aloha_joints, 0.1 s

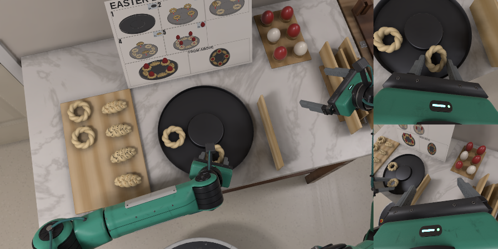R joints -12 35 44 114 -107 86 -37, 456 -547 209, 66 32 -68, 44 -90 0, 110. L joints 49 -2 -95 94 -164 73 64, 433 -236 39, 47 -38 -80, -63 -78 0, 58. Torso joints 718. Base. Camera 227 -62 1149, 29 -13 -95, -43 -90 -1
[0.854, -0.042, -1.652, 1.643, -2.861, 1.266, 1.113, 0.53, -0.207, 0.619, 0.760, 1.988, -1.870, 1.502, -0.638, 1.00, 0.718, 0.000, 0.000, 0.000]

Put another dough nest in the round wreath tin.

[0.875, -0.039, -1.704, 1.647, -2.862, 1.248, 1.167, 0.52, -0.207, 0.618, 0.759, 1.987, -1.871, 1.501, -0.640, 1.00, 0.718, 0.000, 0.000, 0.000]
